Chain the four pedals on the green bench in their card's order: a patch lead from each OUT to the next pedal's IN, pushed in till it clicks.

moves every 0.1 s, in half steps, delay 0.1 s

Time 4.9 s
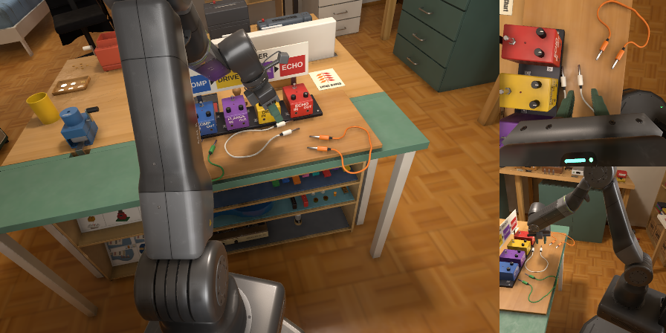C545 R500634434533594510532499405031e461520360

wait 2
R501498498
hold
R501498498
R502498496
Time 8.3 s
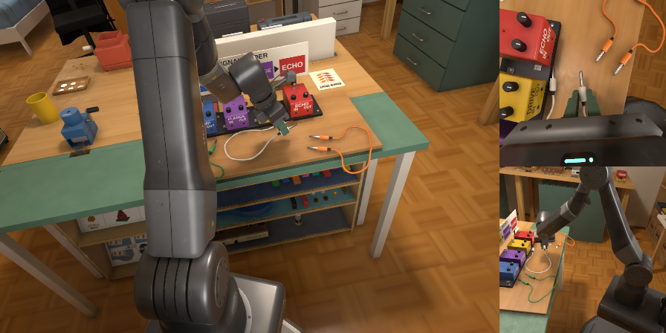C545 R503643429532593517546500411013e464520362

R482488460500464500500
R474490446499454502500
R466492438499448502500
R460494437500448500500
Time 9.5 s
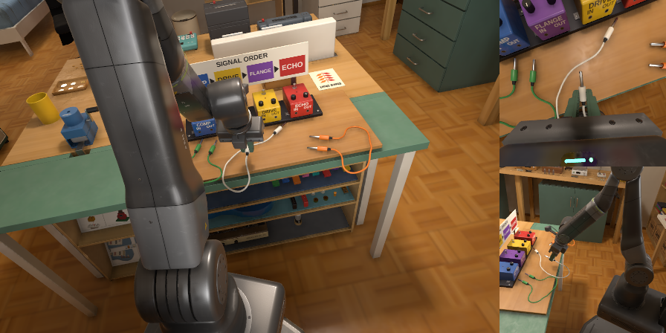C545 R475641411503593536600500493012e457510341

R468500544500480500500
R468502562500480500500
R473508567500482500500
R481514560499482502500
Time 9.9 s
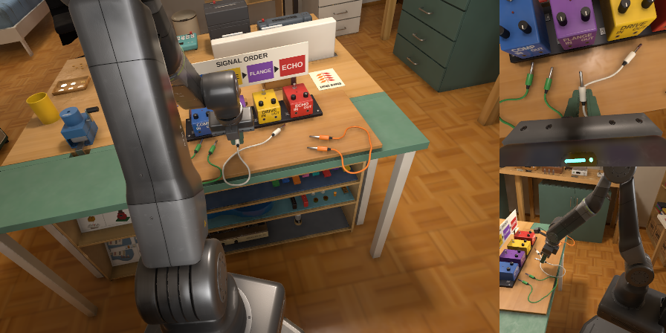C545 R469642423498593536600500508012e456513349

R488518541500486500500
R493518523502492501500
R497510510502496501500
hold
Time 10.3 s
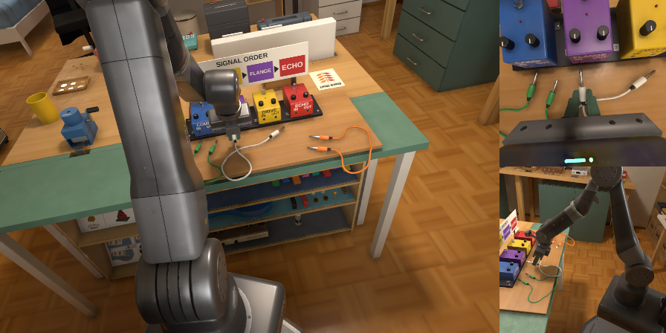C545 R467646430494593535599500515012e456516355

hold
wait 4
R499500497496500498500
R499500497492500498500
R500500500489500499500
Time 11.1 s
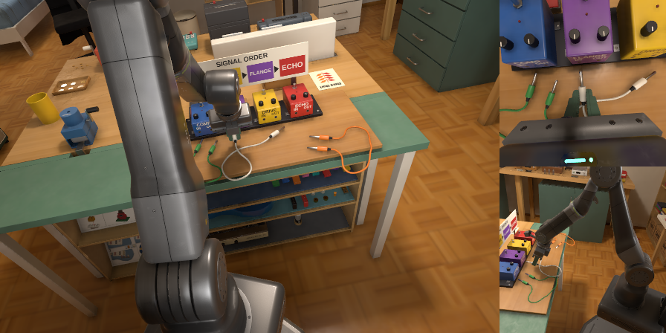C545 R467646430495594534599500515012e455517356

R500498500487500498500
R500498500487500498500
R498500499489500499500
R498500499489500499500
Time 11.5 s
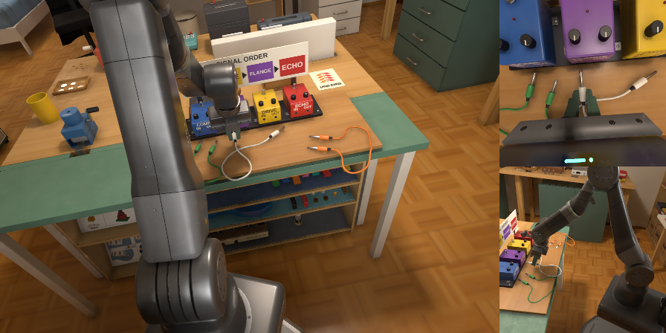C545 R467646430496597525599500515012e455518358

R498498499490500497500
R499498502492500498500
R499498502492500498500
R499498511
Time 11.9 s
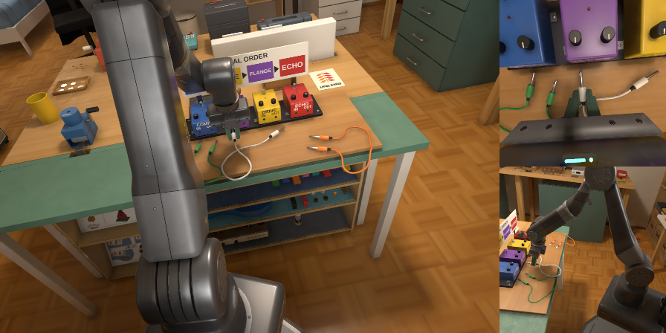C545 R466646431498598517599500515012e454519360

R497498519
R498500521
R497498519
R499498511
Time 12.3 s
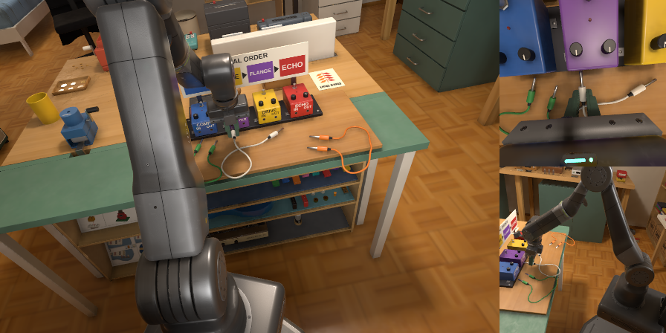C545 R466646435498599516599499515012e454521363

hold
hold
hold
R498498508
R497498519
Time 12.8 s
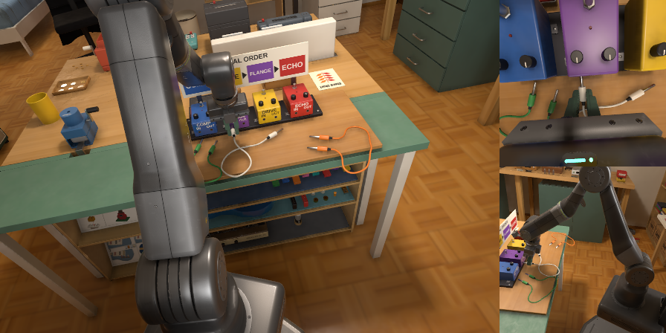C545 R465646436498599516599500515012e454522364

R496498525
R495498527
R495498527
R497498528
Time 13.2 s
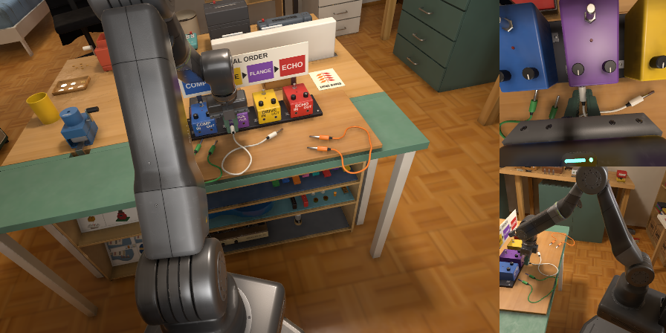C545 R465646441498599515599500515012e453524367

hold
R499498515
hold
hold
R499498506
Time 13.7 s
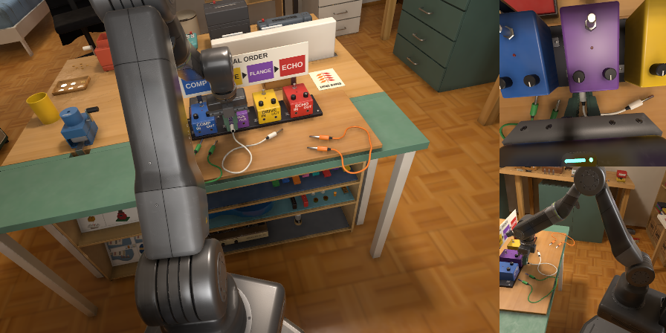C545 R464646442498599514599500515012e453524367

R501498498
R502498496
hold
hold
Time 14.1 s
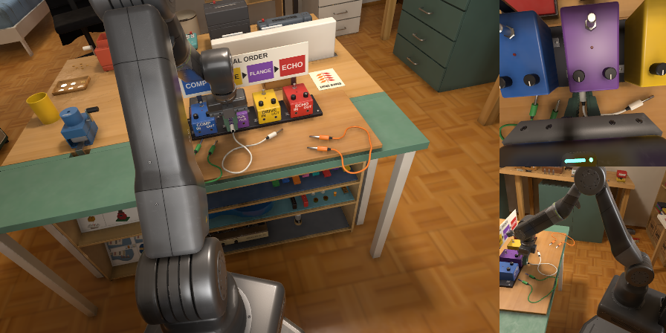C545 R465646442498599516599500515012e453524367

hold
R501498498502500501520
hold
hold
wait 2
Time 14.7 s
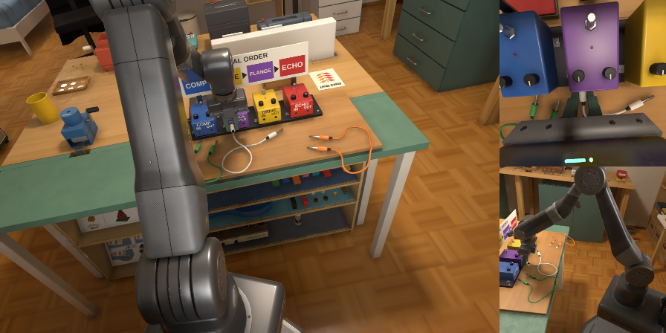C545 R465646442498599516599500515032e454524366

hold
hold
R499498497
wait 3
R503482495
R507464490
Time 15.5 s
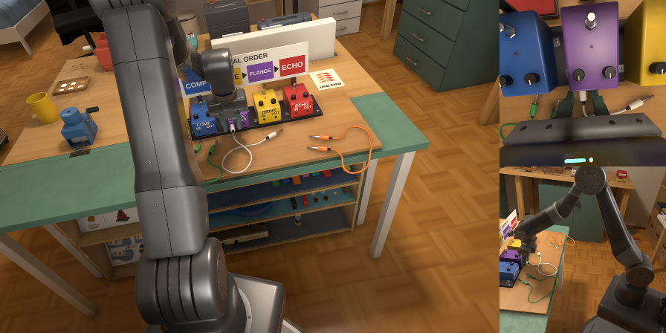C545 R465646441498599516599500515032e454523365

R514462487500504500500
R520470488500508500500
R520482492503518499500
R517490493506532496500
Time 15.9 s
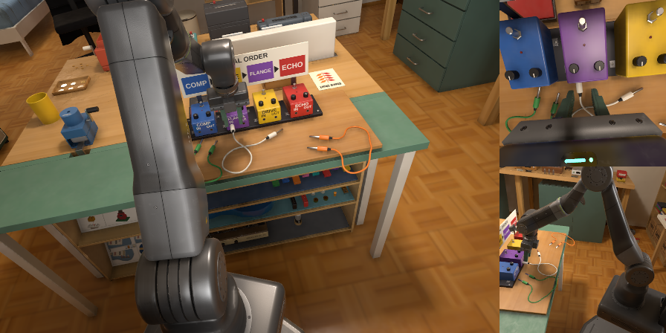C545 R468638439498599517599500511032e455519360

R525494490509546496500
R533494488509556496500
R540498487511560497500
R546500485512560495500
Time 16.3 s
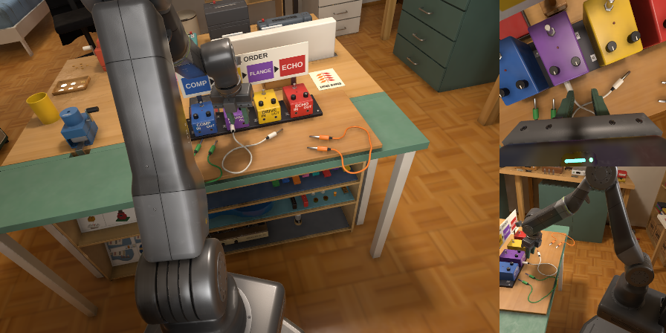C545 R473637438507597521598497479032e455518358

R548500482512560495500
R547498483512560495500
R544498484509556496500
R537500485509550496500
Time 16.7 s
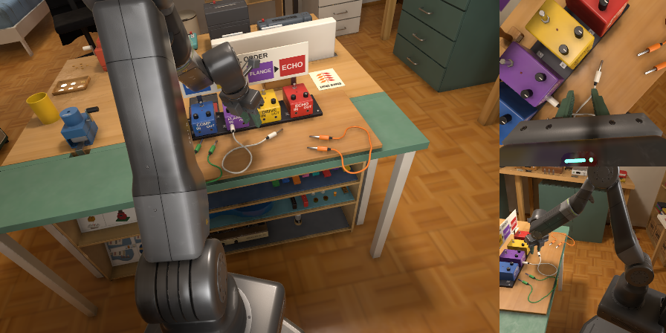C545 R484637434523595523575498434032e457518357

R529500488506538496500
R518500491505524498500
R509498496503512499500
R502498496
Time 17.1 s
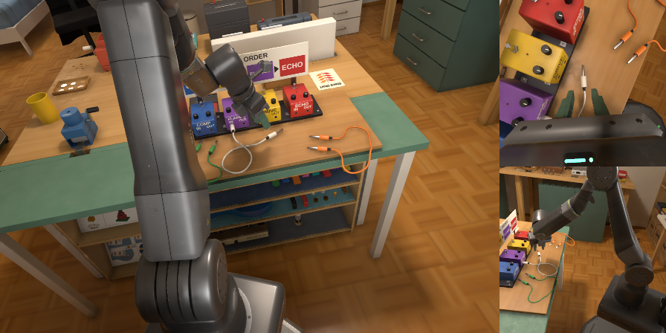C545 R490638432530593520556500417032e458518358

hold
hold
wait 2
R506518501
R512536506
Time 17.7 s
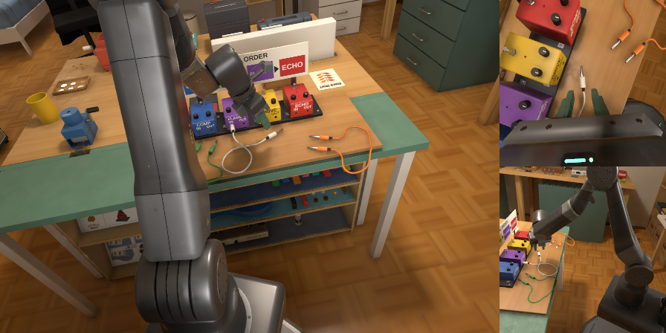C545 R490639432530593520556500417032e458519359

R516548508
R516550508
R514542507
R511528505
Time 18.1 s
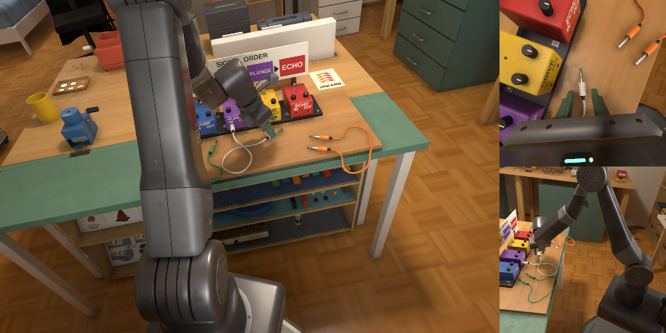C545 R494650435530593520556500417032e460524367

R504514500
R501504498
hold
R500498500500500500468
hold
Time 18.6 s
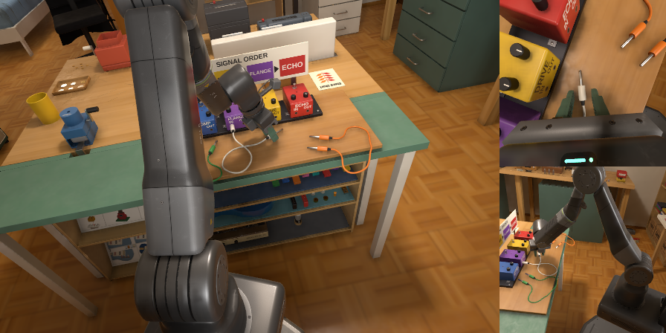C545 R494652435530593520556500417032e461525369

hold
hold
hold
hold
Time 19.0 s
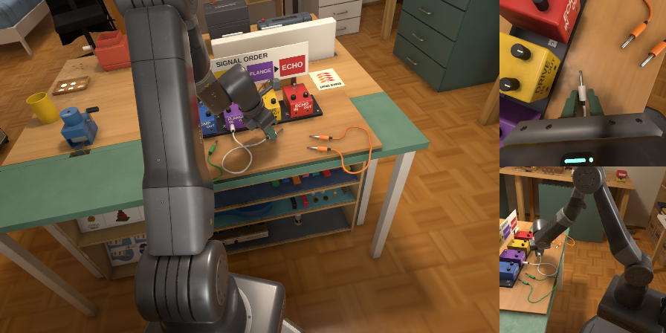C545 R494652435530593520556500417012e461525369

hold
hold
R501480498500494500500
R504462497500490500500
R506446496500486500500
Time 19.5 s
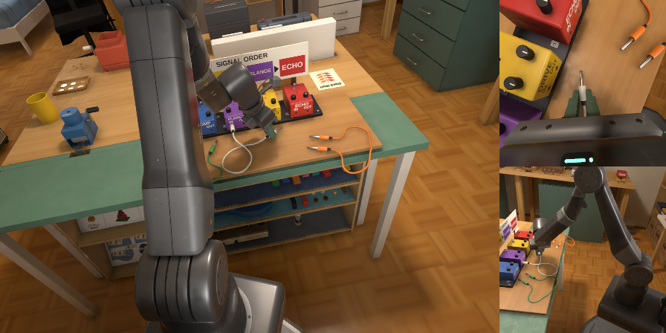C545 R495648435529593521559500419012e461523366

R506442496500484500500
R505456498500482500500
R507474499500480500500
R507486499500472500500
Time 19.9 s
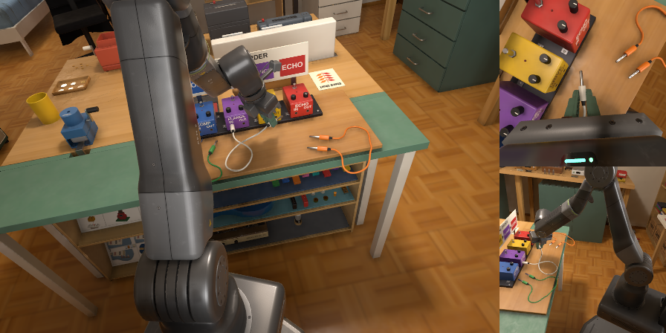C545 R496639435526593525570500428012e462519359

R508492497500460500500
R511500497502450501500
R513508496502444501500
R513510496500440500500
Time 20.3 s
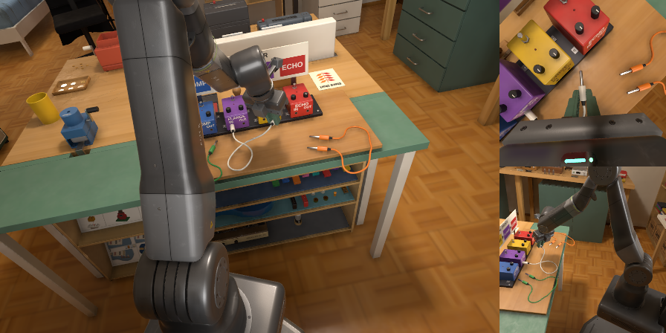C545 R498639435515593533591501458012e465517356

R513510496498440499500
R511510497501444498500
R508510497500450500500
R505508498500462500500
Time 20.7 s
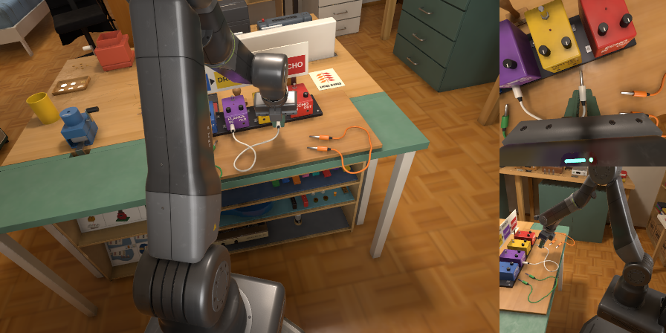C545 R501642434500593536600500498012e471519357

R504510500500474500500
R501516503500482500500
R501522507500486500500
R500514504501492498500
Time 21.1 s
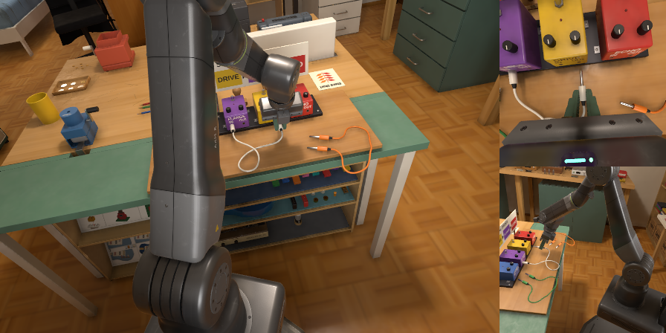C545 R502645435494593536599500514012e474521361

hold
R499498497
hold
hold
hold
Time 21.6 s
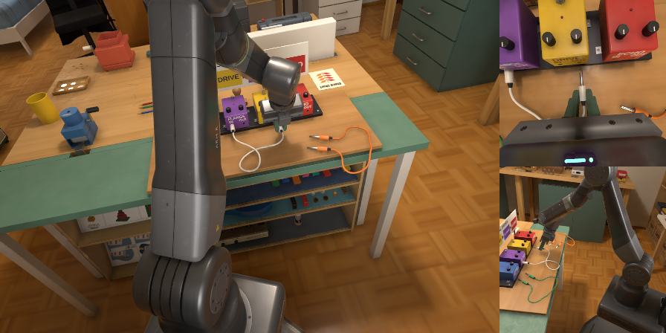C545 R502646435495593536599500515012e474521361

R495498509
R494498521
R493500528
R496498529
R495498531
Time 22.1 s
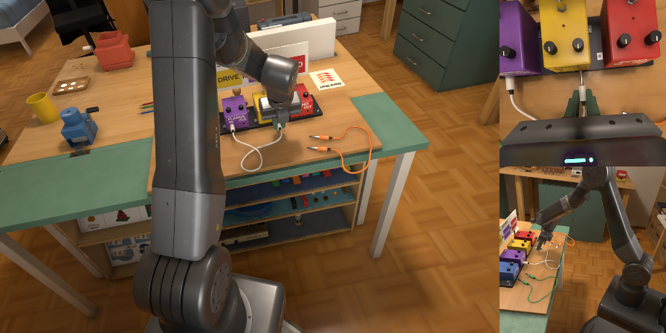C545 R501646440495593536599500515012e473523364

R494498533
R493498535
R494498533
R496498529
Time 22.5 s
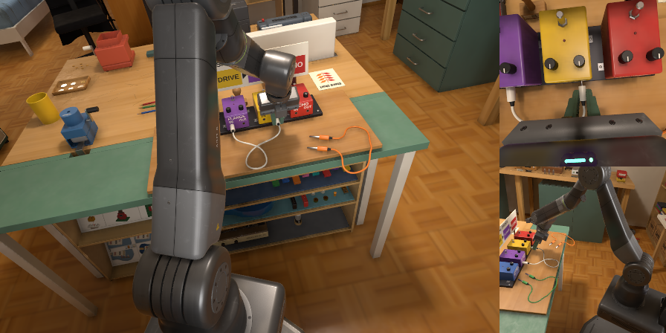C545 R500646446495594534599500515012e473526368

hold
R497498514504500500500
hold
R498498513
R499498506
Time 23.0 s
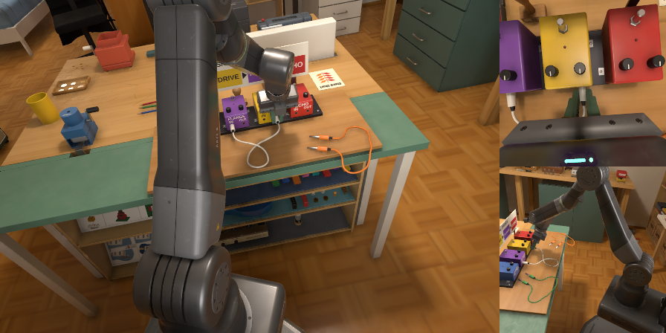C545 R500646447495594534599500515012e472526368

R499498497
R499498497
hold
R499498497
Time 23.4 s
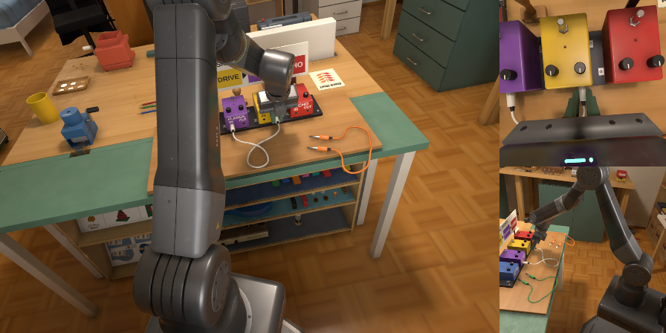C545 R500646447495593536599500515012e473525367

hold
R499498497500500500520
hold
hold
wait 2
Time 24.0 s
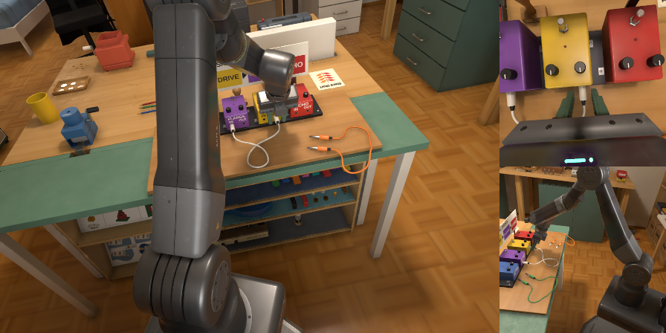C545 R500646447495593536599500515032e473525367

hold
R502482492
R505466482
R508460475500498500500
R514466473500494500500
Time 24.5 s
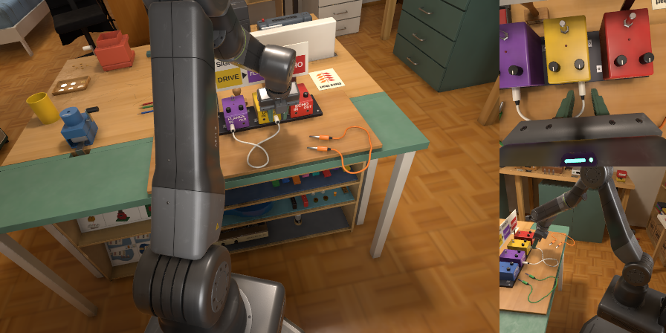C545 R501641443495593536599500516032e472522362

R516476472500482500500
R520484470500470500500
R533488458500456500500
R547490443500446500500
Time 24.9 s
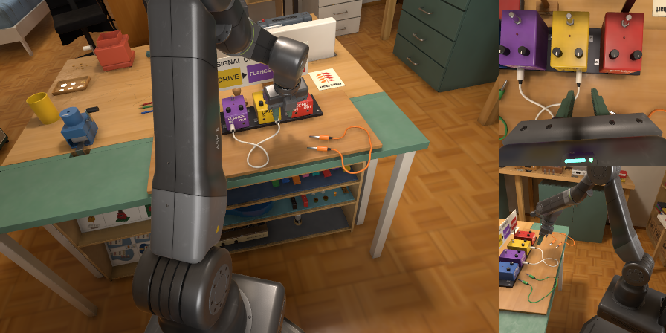C545 R506637436487593533593500537032e477520357

R557490437500440500500
R560494436500438500500
R558498444500442500500
R553500453498446499500
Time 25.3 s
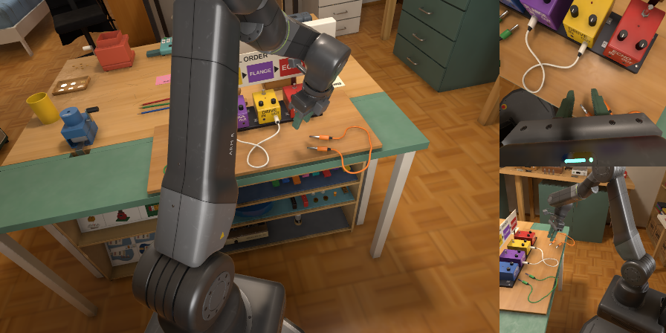C545 R517635424475593526571500570032e484520355

R545502465499456497500
R539504473501466498500
R540504473500466500500
R548508473498462499500
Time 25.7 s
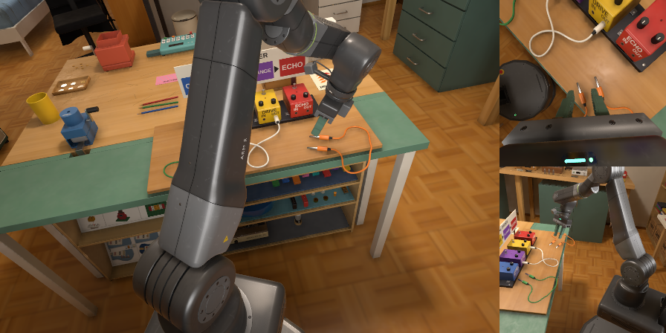C545 R529636416468593515542500591032e494524356

R542508479498468499500
R528506485500478500500
R513502491500488500500
hold
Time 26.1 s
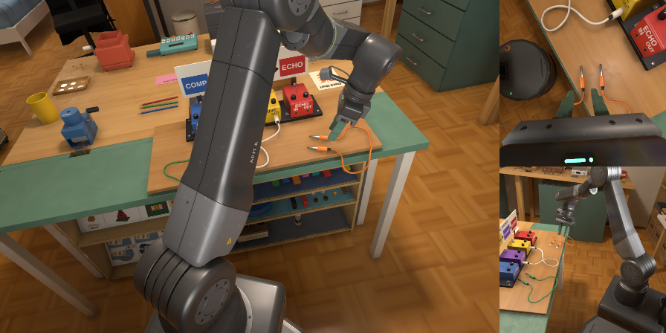C545 R536638413465593509525500597032e499528358

hold
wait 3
R496498500
hold
R496498500
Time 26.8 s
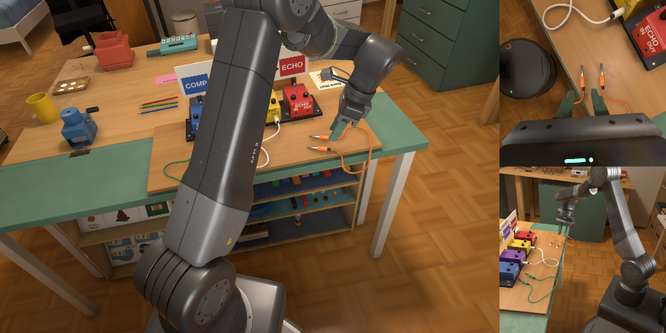C545 R536638413465593508525500597032e499528358

hold
hold
R491516500
R483536503501502498500
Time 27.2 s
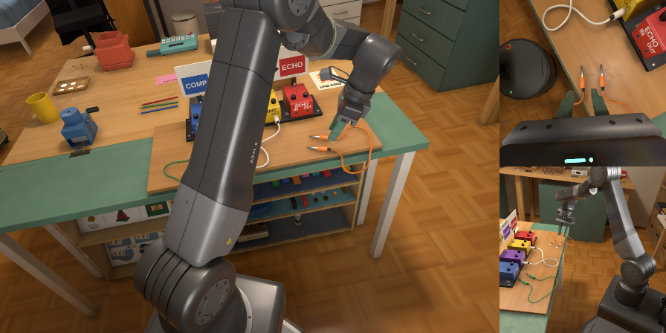C545 R535639413465593509525500597032e499528359

R479548505
R478550504500502500500
R480542503
R486528502
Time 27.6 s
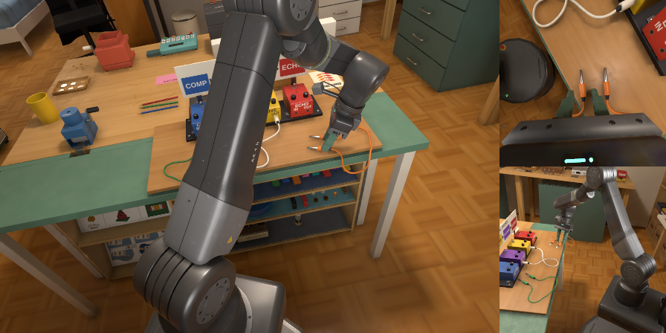C545 R530650415466593509526500597032e500532363

R493514501
hold
hold
R499498497500500500468
hold
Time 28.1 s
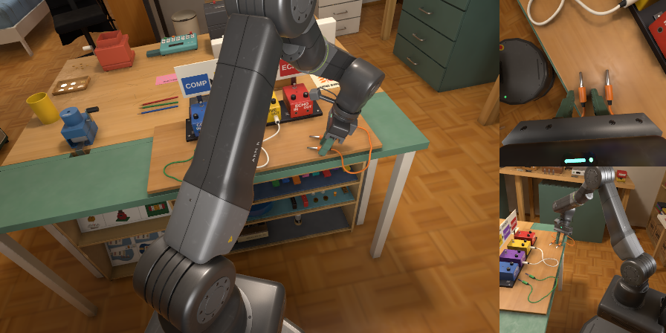C545 R530652415466594509526500597032e500532364

hold
hold
hold
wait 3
R490480502500506500500
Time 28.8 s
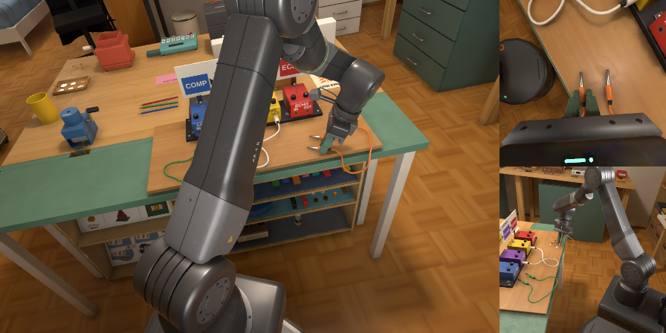C545 R530652415466593509526500597012e500532364

R482462504500512500500
R470454507501516498500
R459454510500520500500
R456466511500526500500
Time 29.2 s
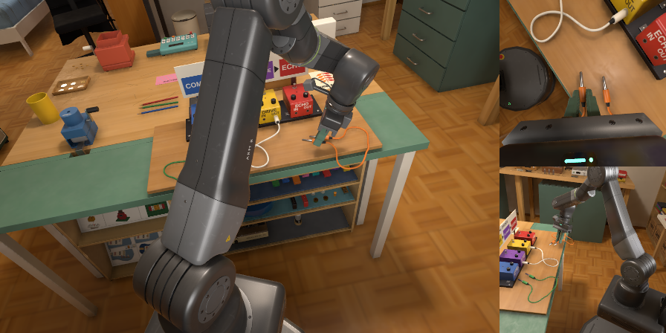C545 R524643416467594513538500593012e493526359

R453480512500532500500
R435490518500540500500
R412496523500550500500
R400500525502554501500
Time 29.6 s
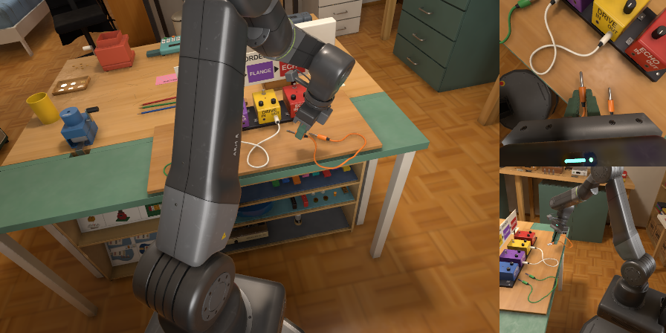C545 R509641421473594522564500577012e483520356

R397502526502556501500
R399502527500556500500
R402502524500554500500
R420502520500548500500
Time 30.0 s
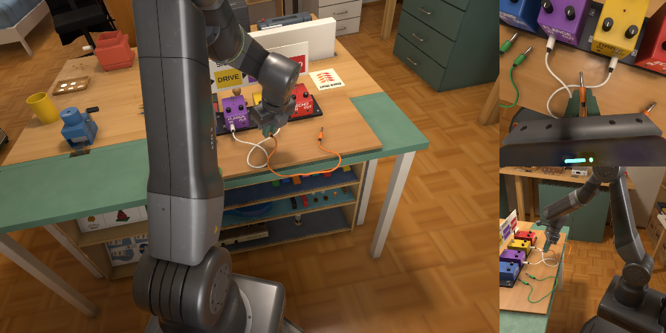C545 R487642427485594532590500544012e468516353

R441502515502540501500
R461504511501530503500
R473508509499520502500
R483516511500516500500
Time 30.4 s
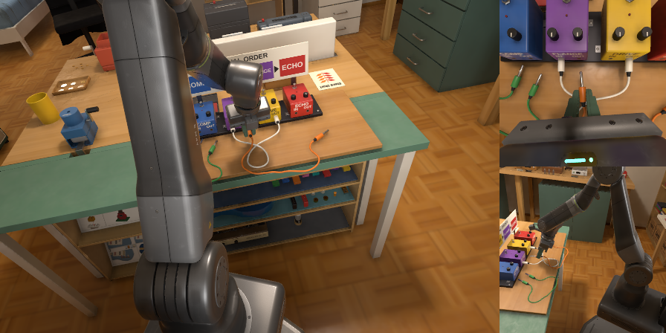C545 R478643429492594534597500523012e462516353

R486522513500512500500
R492514507500508500500
hold
hold
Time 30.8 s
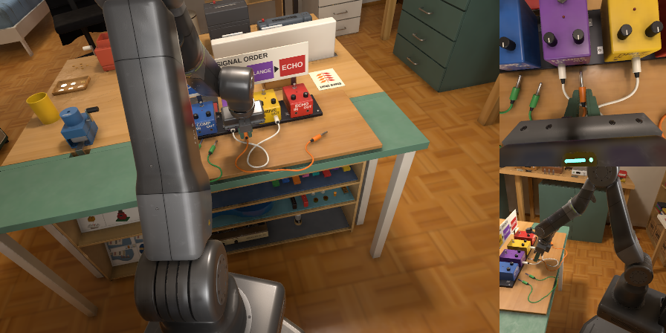C545 R475646432495594535599500515012e460518357

R501500498
hold
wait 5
R502498496
hold
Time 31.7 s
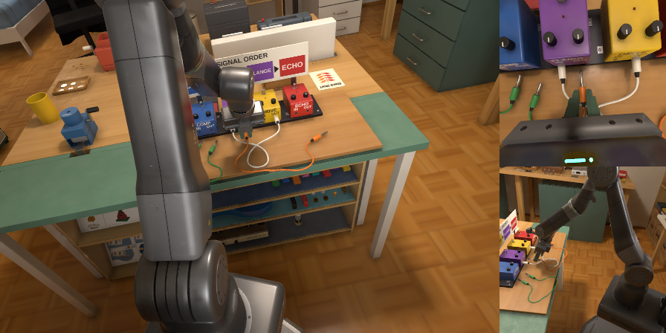C545 R475646432495594535599500515012e460518357

R501498498
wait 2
R500498509
R499498520
R497498523
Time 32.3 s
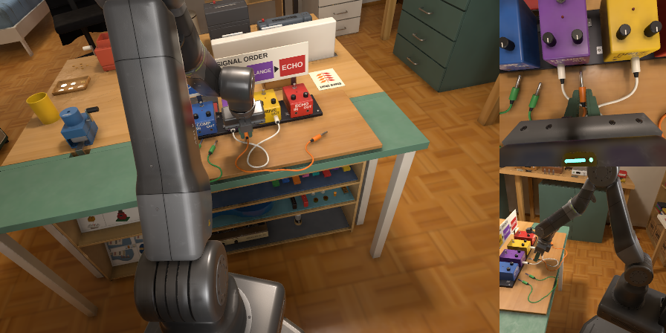C545 R476646433495594535599500515012e460518359

R496498521
R497498523
R496498525
R497498528
